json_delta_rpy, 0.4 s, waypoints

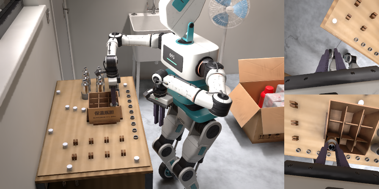R 450 -144 148, -1 0 -100, -34 -94 0, 27. L 363 239 206, 0 0 -100, 36 -93 0, 20. Base. Camera 1030 1347 1145, -39 -76 -51, -89 46 0

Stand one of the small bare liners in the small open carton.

{"right": {"position": {"x": -0.1, "y": -0.2, "z": -0.2}, "rotation": {"roll": 0.0, "pitch": -0.1, "yaw": 0.0}, "grip": 0.36}, "left": {"position": {"x": -0.1, "y": 0.1, "z": 0.3}}}
